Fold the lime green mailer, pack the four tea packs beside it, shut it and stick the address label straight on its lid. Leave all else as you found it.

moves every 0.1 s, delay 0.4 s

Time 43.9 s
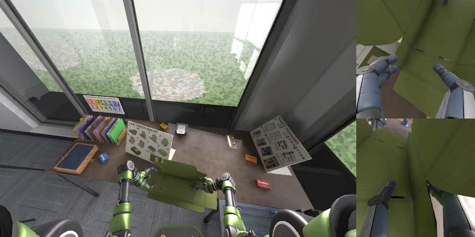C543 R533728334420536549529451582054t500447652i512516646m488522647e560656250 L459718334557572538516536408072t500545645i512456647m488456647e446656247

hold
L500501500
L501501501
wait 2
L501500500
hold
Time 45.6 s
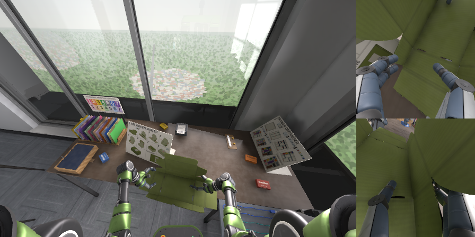C543 R532728334420536549529452583060t500448653i512529645m488522647e560656250 L459718335557572539517536408072t500545645i512456647m488456647e446656247

L511489484502500499500
L522479469504499499500
L533473454506499498500
L538474449508498498500
L542482446509498498500
L546490446510497498500
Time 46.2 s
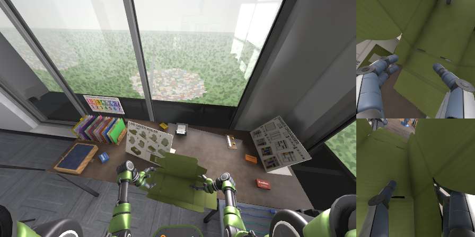C543 R533728334420536549529452583060t500448653i512530644m488521647e560656250 L460716333557572540518537409072t500545645i512456647m488456647e448656242

L548497446511497498500
L549501447511497498500
L550508451511497498500
L550515456512497498500
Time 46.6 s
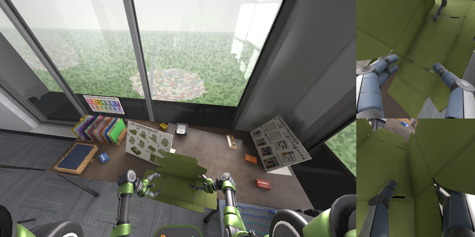C543 R532728334420536549529451582060t500448653i512530644m488521647e560656250 L472709317557567547520544412072t500545645i512456647m488456647e450654219

L549521463512497497500
L547524471511497496500
L544525486510498496500
L540524502507499497500
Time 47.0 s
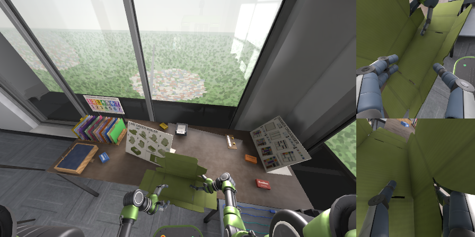C543 R532728334420536549529451582060t500448653i512530644m488521647e560656251 L488710301556560557524554419072t500545645i512456647m488456647e439646200

L532512517
L522498526501500500500
L515489532498500502500
L511488536496500503500
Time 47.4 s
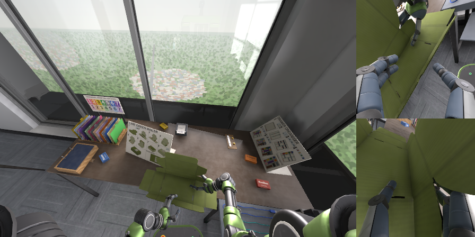C543 R533728334421536549529451582060t500448653i512530644m488521647e560656251 L503717293556551565528562427072t500545645i512456647m488456647e421645207

L510493538495500504500
L510500540495500504500
L510508539495500505500
L510515537495500505500
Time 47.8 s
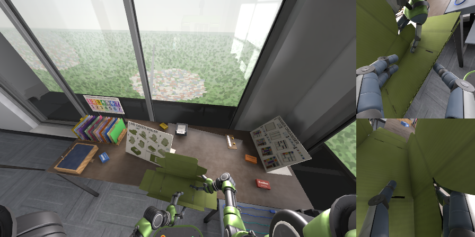C543 R532728334420536549529451582060t500448653i512530644m488521647e560656250 L510717301555551566528563428072t500546645i512456647m488456647e426649213

L509520532496500504500t500498500
L508523526496501504500
Ri500493502 L505518518t500497501
Rm500501500 L503515512
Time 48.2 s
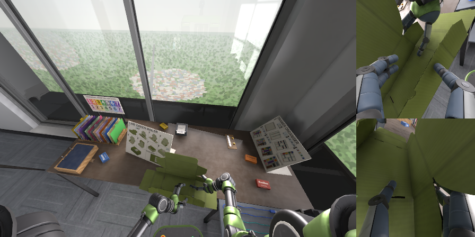C543 R533728334421536549529451582059t500449653i512530644m488521647e560656250 L513717313553557563525560424074t500547645i512456647m488456647e435654223

Ri500493502
Ri500491502
Ri500489500m500499500 Lt500502502
Ri500485498 Lt500503502
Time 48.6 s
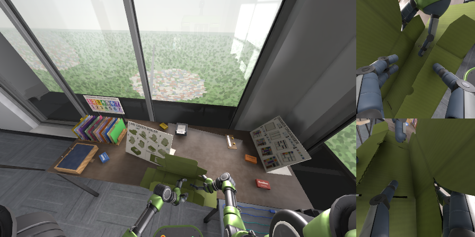C543 R533728335421536550529449581056t500452653i512530646m488521647e560656251 L515722319553562558522556420070t500544644i512456647m488456647e440655230

Ri500486496 Lt500504502
hold
Lt500505502
Lt500505502
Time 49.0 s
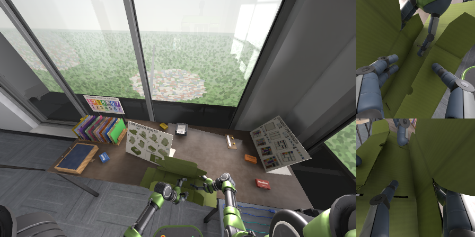C543 R533728336421536551529449581054t500453653i512527649m488522647e560656251 L515722320553563557521555419069t500542645i512456647m488456647e441656231

Lt500506502
L501512508
R499505500 L502516510505499501500
R499507500 L502521512505500501500t500507501
